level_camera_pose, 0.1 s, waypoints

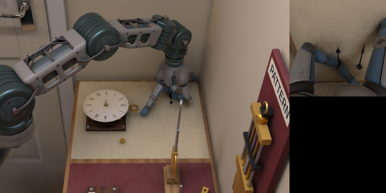R 119 1034 1062, 2 100 1, -69 0 72, 6, tips 0 -12 128, 127 0 135, 0 13 128, -122 0 140. Camera 1768, 2 70 72, 100 -3 0
R530759515502600501431500572006t500500500i500500500m500500500r500500500

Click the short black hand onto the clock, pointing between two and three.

R530760515500600500433500574000t500502499i497500503m500498498r498500499
